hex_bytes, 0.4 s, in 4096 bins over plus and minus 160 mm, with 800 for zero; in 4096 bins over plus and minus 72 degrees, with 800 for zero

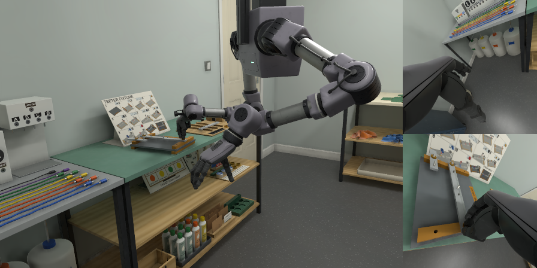R -123 467 1726, 0 100 0, -43 0 90, 20, tips 15 29 124, 22 61 126, 5 65 126, -12 43 56, -28 40 51. L 20 408 957, 0 100 0, 99 0 16, 96, tips 15 12 123, 26 -105 124, 5 -106 125, -16 -106 122, -40 -102 103. Base. Camera 541, -1 26 97, 100 4 0

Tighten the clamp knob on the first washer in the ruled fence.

800800800800800800AD88007B480081187B7FD8008537FD7FF7DE84D7FB7FD82B800800800800800800000800800800800800800800800800800800800800800800800800800
